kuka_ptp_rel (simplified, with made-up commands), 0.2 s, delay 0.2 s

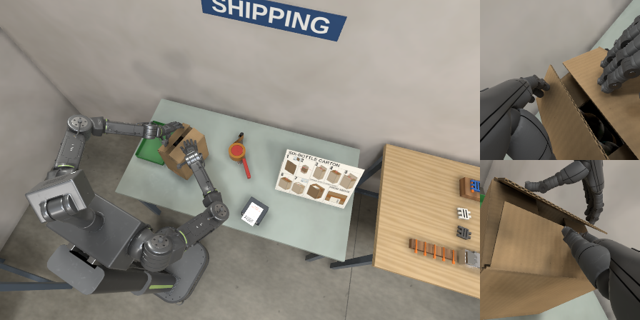R joints 48 18 -69 81 43 -48 11, 546 40 1002, 4 5 -100, 66 74 6, 24, tips 46 87 63, 22 120 81, 7 127 88, -14 122 82, -34 103 72. L joints 80 41 -113 89 43 -35 74, 593 173 1018, 0 -11 -99, -99 11 -1, 81, tips 15 32 88, 19 -110 89, 4 -110 91, -11 -111 87, -26 -106 69. Torso joints 931. Base. Camera 126 -495 2370, 35 20 -91, 49 -87 0

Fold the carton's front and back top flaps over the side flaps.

R: PTP_REL {A1 1.33, A2 4.61, A3 1.08, A4 4.72, A5 3.16, A6 -1.80, A7 -0.39}
R: GRIP(24.1)
R: SET_middle({middle_x -1.3, middle_y 5.7, middle_z -5.2})
L: PTP_REL {A1 2.76, A2 1.79, A3 -0.33, A4 1.27, A5 3.62, A6 -0.66, A7 -3.24}
L: SET_thumb({thumb_x -1.1, thumb_y 0.6, thumb_z 0.3})
